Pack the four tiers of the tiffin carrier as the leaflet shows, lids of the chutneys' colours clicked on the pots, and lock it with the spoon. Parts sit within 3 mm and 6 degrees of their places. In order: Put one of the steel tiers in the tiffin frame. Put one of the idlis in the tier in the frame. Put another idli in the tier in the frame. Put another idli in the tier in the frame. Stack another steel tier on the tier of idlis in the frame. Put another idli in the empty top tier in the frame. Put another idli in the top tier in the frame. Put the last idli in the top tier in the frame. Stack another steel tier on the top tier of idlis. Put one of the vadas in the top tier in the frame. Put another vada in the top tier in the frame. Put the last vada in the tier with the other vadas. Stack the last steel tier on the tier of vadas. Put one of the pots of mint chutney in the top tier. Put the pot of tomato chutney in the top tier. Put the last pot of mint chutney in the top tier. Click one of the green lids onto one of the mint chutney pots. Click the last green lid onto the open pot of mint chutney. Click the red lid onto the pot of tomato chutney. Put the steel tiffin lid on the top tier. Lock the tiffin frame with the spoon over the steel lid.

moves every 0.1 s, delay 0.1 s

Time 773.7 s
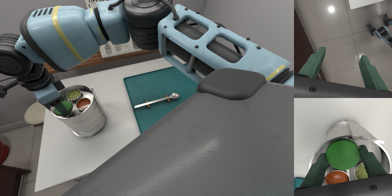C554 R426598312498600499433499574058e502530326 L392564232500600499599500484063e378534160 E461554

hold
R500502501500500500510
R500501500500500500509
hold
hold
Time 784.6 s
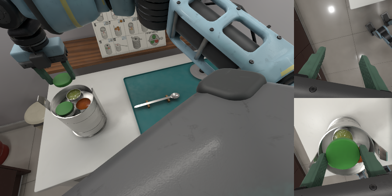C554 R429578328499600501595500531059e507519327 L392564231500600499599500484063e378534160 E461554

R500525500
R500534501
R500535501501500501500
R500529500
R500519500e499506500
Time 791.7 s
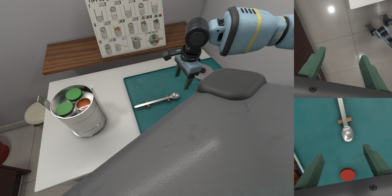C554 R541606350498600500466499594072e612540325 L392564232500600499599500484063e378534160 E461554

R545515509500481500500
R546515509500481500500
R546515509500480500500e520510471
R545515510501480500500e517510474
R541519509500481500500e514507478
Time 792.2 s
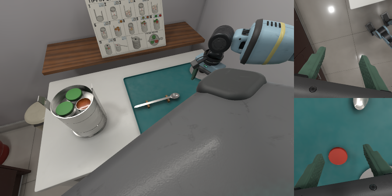C554 R566614355499600500435499576072e625545310 L392564232500600499599500484063e378534161 E461554

R536522507500482500500
R523521504500486500500
R511518502501491500500
R503511501501495499500
hold
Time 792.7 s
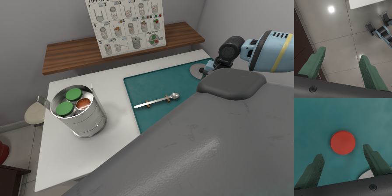C554 R579624358499600500418499557072e629547303 L392564232500600499599500484063e378534160 E461554

R500499500500500500500
hold
R500500500
R499502500
R499510500
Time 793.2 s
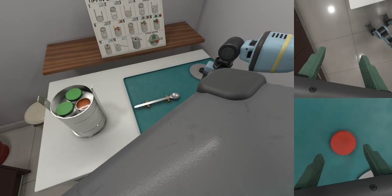C554 R579625358499600500417499556072e629547303 L392564232500600499599500484063e378534160 E461554

R500519500
R501525500
R501526500
R500521500
R500514500
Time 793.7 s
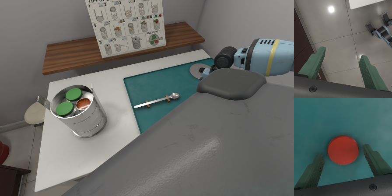C554 R579634358499600500417500556072e627546307 L392564232500600499599500484063e378534160 E461554

R500507500
R500503500
hold
R500500500500500500474
hold
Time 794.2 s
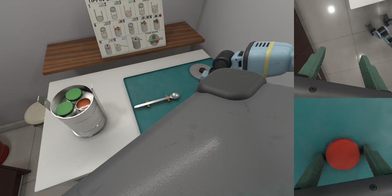C554 R579639358499600500417499556072e625545309 L392564232500600499599500484063e378534161 E461554

hold
hold
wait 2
R498486500500495500500
R495472499500490500500
R484465495500486500500
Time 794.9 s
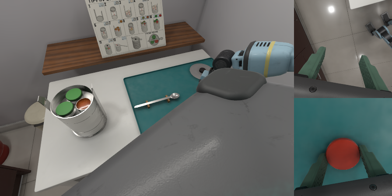C554 R579636358499600500416499554058e626545308 L392564232500600499599500484063e378534160 E461554

R470465491500483500500
R460470488500481500500
R454475486499481500500
R452478486499481500500
R452478486500481500500
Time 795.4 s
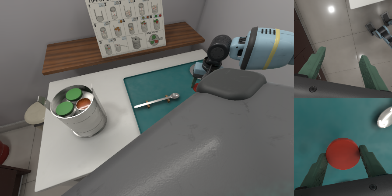C554 R562619353499600500403499526058e624544311 L392564232500600499599500484063e378534161 E461554

R453479485500481500500
R453478485500481500500
R452478486499481500500
R452478486499481500500
R452478485500481500500e461486528
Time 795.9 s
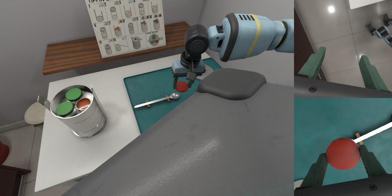C554 R537607346500600500401500490058e610540326 L392564232500600499599500484063e378534161 E461554

R452478485500481501500e460484525
R452478486500482501500e455484523
R453479486500482500500
R453478486500481500500
R452477486500481500500
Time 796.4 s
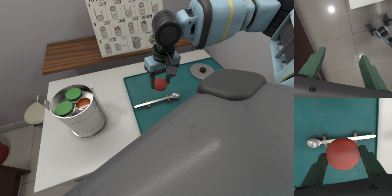C554 R511595337500600500410500456058e587532340 L392563231500600499599500484063e378534160 E461554

R452479486499481500500
R453479486499481501500e451484505
R453480486500482501500
R451480486501482501500
R451486485500481500500
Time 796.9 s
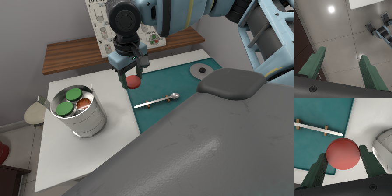C554 R485584330500600500431500428058e560525345 L392564232500600499599500484063e378534161 E461554

R449488485500481500500
R448494485500481500500e446495489
R448497484500481501500e448497486
R451500485500482501500e454501485
R456502487500484501500e458504484
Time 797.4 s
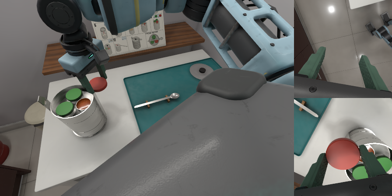C554 R457578322501600500461500408058e532522341 L392564232500600499599500484063e378534161 E461554

R467501491500488501500e468502486
R478499494501493501500
R490501497500497500500
R497500500500499500500
hold
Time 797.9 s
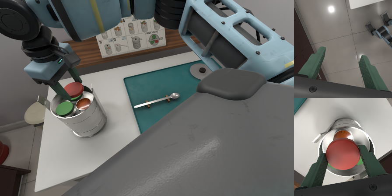C554 R442579317501600500479500402058e517523334 L392564232500600499599500484063e378534161 E461554

hold
hold
hold
R500512500
R500525500
R500535500
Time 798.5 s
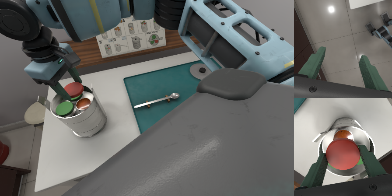C554 R441580318500600500479500402058e516524334 L392564232500600499599500484063e378534161 E461554

R500536500500500501500
R500529500
R500519500e498507500
R500509500
hold
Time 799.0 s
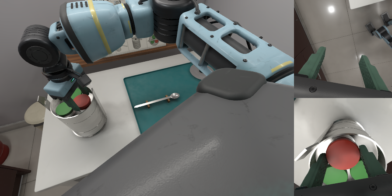C554 R441596318500600500479500402058e516532335 L392564232500600499599500484063e378534160 E461554

hold
hold
R501502500
R501505499
R500506499
R500505500
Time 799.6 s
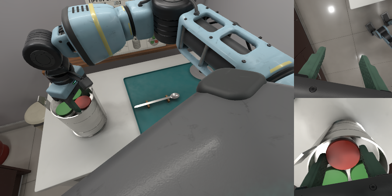C554 R442598318500600500479500402058e516533336 L392564232500600499599500484063e378534161 E461554

R500505500
hold
hold
R500498500499500493500
R500494500499500487500
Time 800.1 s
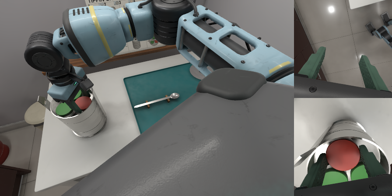C554 R442599318500600500479500402058e516533336 L392564232500600499599500484063e377534161 E461554

R499494500500500490500
hold
hold
hold
R500500500
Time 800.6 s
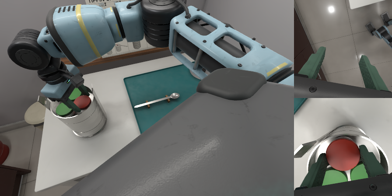C554 R442597318512599499479502402058e510533332 L392564232500600499599500484063e378534161 E461554

hold
R500501500
R500504500
R500506500
R499506500
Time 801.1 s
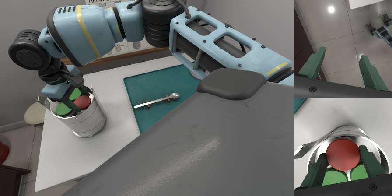C554 R442598318512599499479502402058e510533332 L392564232500600499599500484063e378534161 E461554

R499506500
hold
hold
R500499499
R500492499
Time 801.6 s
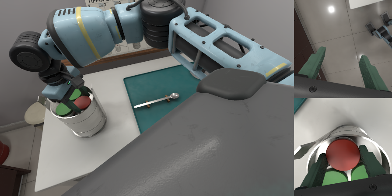C554 R441598318512599501479503402058e509534332 L392564232500600499599500484063e377534161 E461554

R500484500499500499500
R500479500e500487498
R500482500e500487498
R500488500
hold
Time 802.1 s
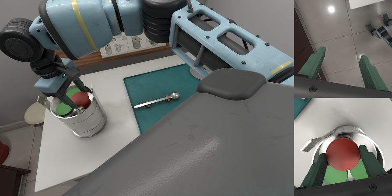C554 R442590318513599499479502402058e510529332 L392564232500600499599500484063e378534161 E461554

R500499500
hold
hold
R500509500
R500518500
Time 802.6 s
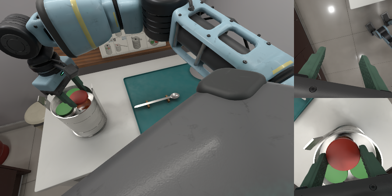C554 R442589318513599499479502402058e510528331 L392564232500600499599500484063e378534161 E461554

R501520500
R500514500
R500508500
R500503500
hold
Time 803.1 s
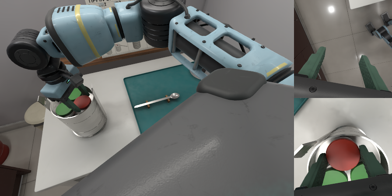C554 R442597318513599499479502402058e510533332 L392564232500600499599500484063e378534160 E461554

hold
R500502501
R500505501
R500506500
R500505500
R500503500
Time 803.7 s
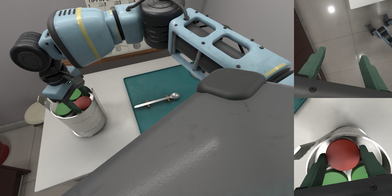C554 R442599318513599499479502402058e510534332 L392564232500600499599500484063e378534160 E461554

hold
hold
R500505500
R500509500
R500512500
R500515500
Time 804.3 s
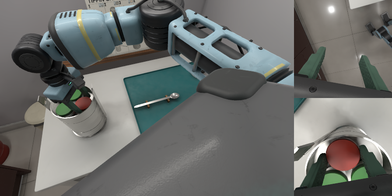C554 R441600318513599499479502402058e509535332 L392564232500600500599500484063e377534161 E461554

R500515500
hold
R500509500
R500504500e500498500
R501498500
R501494500
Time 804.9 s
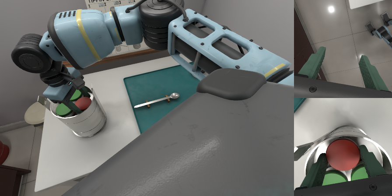C554 R442600318513599499479502402058e509534332 L392564232500600499599500484063e378534160 E461554

R500493500
hold
hold
hold
R500503500
R500506500
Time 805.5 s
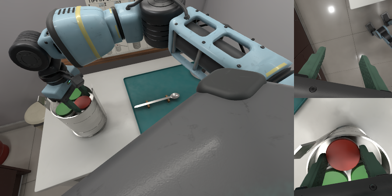C554 R442598318513599499479502402058e510533332 L392564232500600499599500484063e378534160 E461554

R500506500
R500502500500499500510
R500500500500499500509
hold
hold
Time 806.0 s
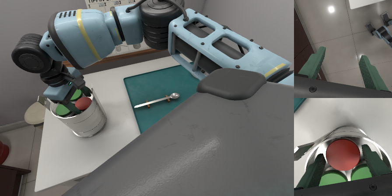C554 R442600318513599499480502402067e509534332 L392564232500600499599500484063e378534160 E461554

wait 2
R500487500
R500471500
R500456500e504477499
R504452502500501500487e505473499
R516458510500504500500e517475506
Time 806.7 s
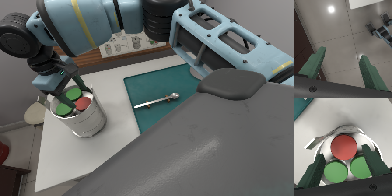C554 R442586318513599499480502402067e510529332 L392564232500600499599500484063e378534160 E461554

R529471517500508500500
R540491523500512500500
R545506526501515500500
R546513527501516500500e548504519
R545513527501516500500e548503515
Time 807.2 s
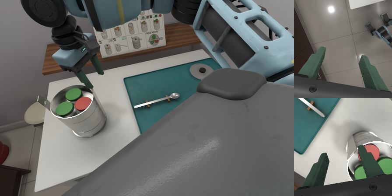C554 R460578328512599498461503408054e527522339 L392564232500600499599500484063e378534160 E461554

R545513527501517501500e549504512
R546514527501517501500e548506509
R546513527501516501500
R546513527501516500500
R545513527501517500500
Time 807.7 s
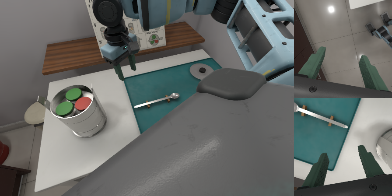C554 R483585341509600497437503422054e554525345 L392564232500600499599500484063e378534160 E461554

R545514527501517500500
R545514527501516500500e545508494
R545513526501516501500e541507492
R545512527501516501500e539508490
R546513527501516500500e536510489
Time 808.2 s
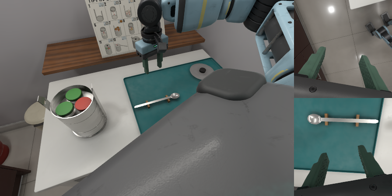C554 R510592357506600496415503448054e579530342 L392564231500600499599500484063e378534160 E461554

R545513528501517501500e535508487
R546515527501517500500e533509486
R545512527502516500500
R545513527502516500500
R545514527501517501500
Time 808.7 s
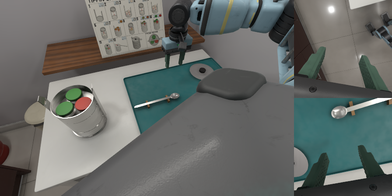C554 R535600372504600496403503477054e597536336 L392564232500600499599500484063e378534160 E461554

R545513527501517501500
R545513527501516501500
R545513527502516500500
R546513527502516500500
R545513528501516501500
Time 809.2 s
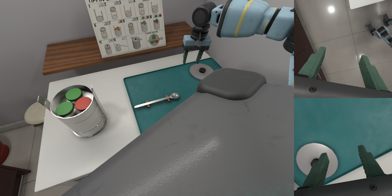C554 R557606385501600497400502505054e606540329 L392564232500600499599500484063e378534160 E461554

R545513528501517501500
R544514527502517500500e499501501
R541517524502515500500e496500503
R534520521501514500500
R521520513501510500500
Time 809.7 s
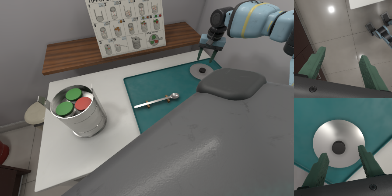C554 R583615400499600499407500537054e607541329 L392564232500600499599500484063e378534160 E461554

R509517506501506500500
R502510502501503500500
hold
hold
hold
R500510500
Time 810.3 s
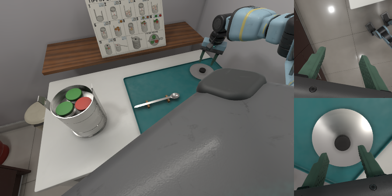C554 R587621402499600500411499545054e604543331 L392564232500600499599500484063e378534160 E461554

R501521500
R500528500
R500529500
R500523500
R500516500
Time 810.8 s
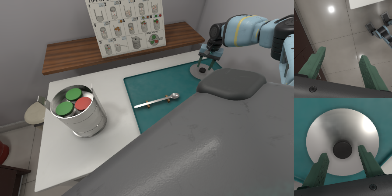C554 R587632402499600500411499545054e601546333 L392564232500600499599500484063e378534160 E461554

R500508500
hold
hold
R500500499500501500469
hold
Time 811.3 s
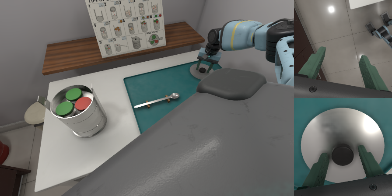C554 R587636402499600500411499545054e599548334 L392564232500600499599500484063e378534160 E461554

R500500500500500500500
hold
hold
hold
hold
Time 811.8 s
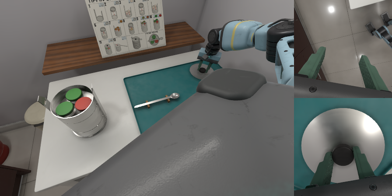C554 R587636402499600500411499545036e599548334 L392564232500600499599500484063e378534160 E461554

hold
R499486499
R495471498
R483464491
R470465483
R460470478
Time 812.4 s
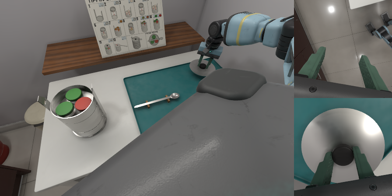C554 R582625400499600500411499545036e604544331 L392564232500600499599500484063e377534160 E461554

R455477475e506491496
R453480475
R453480475
R454481474
R454480474
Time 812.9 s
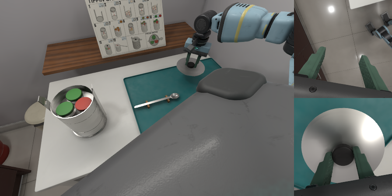C554 R558613387499600500411499545036e607541329 L392565232500600499599500484063e378534161 E461554

R454480474
R453479475e484491511
R453480475e481489512
R454480475e477489513
R454480474
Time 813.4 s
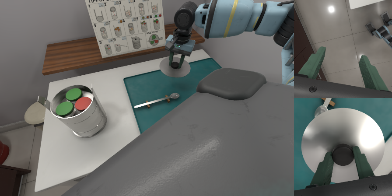C554 R533602373499600500411499545036e600537334 L392564232500600499599500484063e378534160 E461554

R453479475
R454481475
R453480475e467486512
R454480475
R454479474
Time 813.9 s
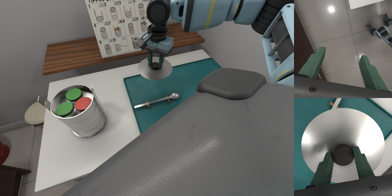C554 R507591360499600500411499545036e584531341 L392564232500600499599500484063e378534160 E461554

R454479475
R453480475e457484505
R453481475
R453483474
R452486474
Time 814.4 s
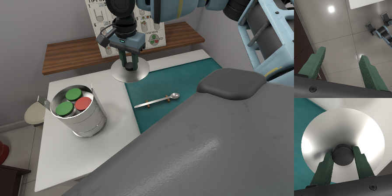C554 R482580346499600499411499545036e562524344 L392564232500600499599500484063e378534161 E461554

R452490474e451490495
R451494473e450491490
R450497473e451495488
R450500473e449499485
R451500474e451500482
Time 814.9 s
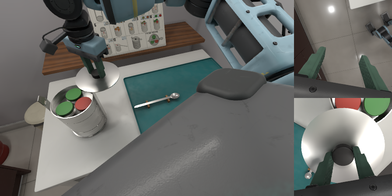C554 R455577332499600499411500545036e535520341 L392564232500600499599500484063e378534161 E461554

R453499474e452501479
R458499476e459503479
R468499482e469502482
R480500489
R491500496
